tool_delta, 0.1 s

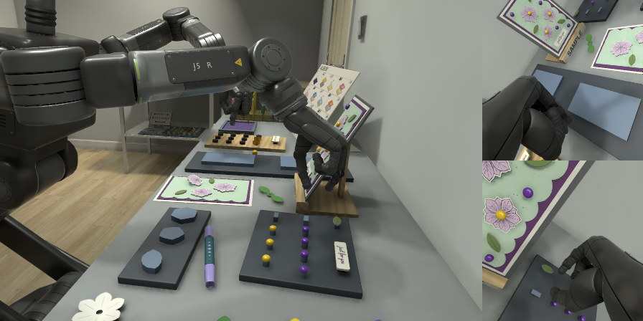R 142 230 563, 0 100 0, 98 0 -19, 12, tips 15 28 124, 15 66 126, 6 43 74, -10 40 66, -21 39 60. L -16 212 963, 0 100 -1, -74 0 67, 0, tips 21 -44 80, 18 -46 124, 7 -44 75, -10 -40 66, -22 -39 60. Base. Camera 325, 1 32 95, 100 -3 0

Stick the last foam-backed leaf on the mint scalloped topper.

R500504500500500500499t500500500i500500499m500501500r500500500l499500499 L500500500500500500500t500499500i500498501m500500500r500500500l500500500 B500500500
